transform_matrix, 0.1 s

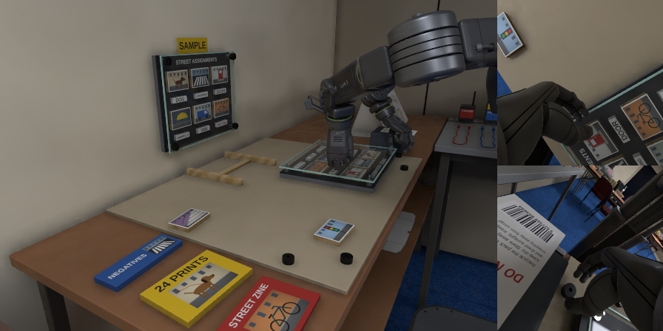R 343 -175 39, 0 -1 -100, -100 10 0, 31, tips 13 18 104, 20 61 105, 5 61 105, -9 34 56, -18 33 50. L 429 207 100, 13 -79 -61, 15 -59 79, 14, tips 13 -26 104, 20 -52 105, 6 -53 106, -8 -34 55, -18 -33 50. Base. Camera 133 1096 394, 51 -79 -32, -84 -54 -2
right matrix: -0.099 -0.995 0.000 0.343 -0.995 0.099 -0.006 -0.175 0.006 -0.001 -1.000 0.039; gripper: 0.031; thumb: 0.013 0.018 0.104; index: 0.020 0.061 0.105; middle: 0.005 0.061 0.105; ring: -0.009 0.034 0.056; little: -0.018 0.033 0.050
left matrix: 0.980 0.148 0.130 0.429 0.193 -0.588 -0.785 0.207 -0.040 0.795 -0.605 0.100; gripper: 0.014; thumb: 0.013 -0.026 0.104; index: 0.020 -0.052 0.105; middle: 0.006 -0.053 0.106; ring: -0.008 -0.034 0.055; little: -0.018 -0.033 0.050
base: 0.000 0.000 0.000

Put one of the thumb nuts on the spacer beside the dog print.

right matrix: -0.104 -0.995 -0.001 0.342 -0.995 0.104 0.001 -0.175 -0.001 0.001 -1.000 0.024; middle: 0.005 0.060 0.105; ring: -0.009 0.033 0.055
left ring: -0.009 -0.034 0.055
